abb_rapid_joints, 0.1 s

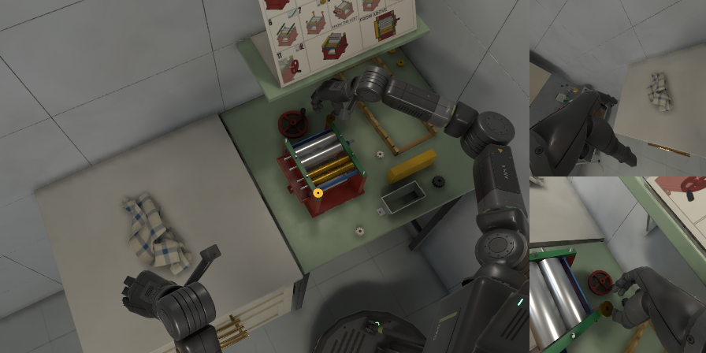R joints 50 71 -42 81 69 -60 12, 522 -527 152, 1 0 -100, 99 -12 1, 28, tips 8 27 123, 24 71 125, 7 71 125, -10 40 66, -22 38 59. L joints 89 22 -47 76 49 -103 36, 596 151 387, 0 0 -100, -100 0 0, 96, tips 15 12 123, 21 -106 124, 4 -106 125, -13 -107 122, -28 -104 102. Torso joints 381. Base. Camera 310 201 1329, 22 -36 -91, -89 -45 -3
T_ROB_R: MoveAbsJ [49.6,70.8,-41.6,80.7,69.1,-60.4,11.8], vmax, fine, tool0;
T_ROB_R: g_MoveTo 28.4;
T_ROB_R: Set_thumb [7.6,27.4,123.5];
T_ROB_R: Set_index [23.8,70.5,125.3];
T_ROB_R: Set_middle [6.8,71.0,125.5];
T_ROB_R: Set_ring [-9.7,40.4,66.0];
T_ROB_R: Set_little [-21.6,38.5,59.4];
T_ROB_L: MoveAbsJ [89.2,21.8,-47.3,75.8,48.8,-102.5,35.8], vmax, fine, tool0;
T_ROB_L: g_MoveTo 96.0;
T_ROB_L: Set_thumb [15.0,12.0,123.1];
T_ROB_L: Set_index [21.1,-105.7,124.2];
T_ROB_L: Set_middle [4.0,-106.2,125.3];
T_ROB_L: Set_ring [-12.6,-106.9,121.5];
T_ROB_L: Set_little [-28.1,-104.4,102.2];
Set_torso [380.5];
Set_base [0.0,0.0,0.0];

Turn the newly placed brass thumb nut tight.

T_ROB_R: MoveAbsJ [48.5,71.9,-41.8,83.5,68.7,-60.2,14.3], vmax, fine, tool0;
T_ROB_R: g_MoveTo 38.3;
T_ROB_R: Set_thumb [13.6,17.4,125.5];
T_ROB_R: Set_index [23.7,69.9,125.3];
T_ROB_R: Set_middle [6.8,71.4,125.4];
T_ROB_R: Set_ring [-9.7,40.4,66.1];
T_ROB_R: Set_little [-21.4,38.5,59.5];
T_ROB_L: MoveAbsJ [89.1,21.8,-47.2,75.7,48.8,-102.5,35.7], vmax, fine, tool0;
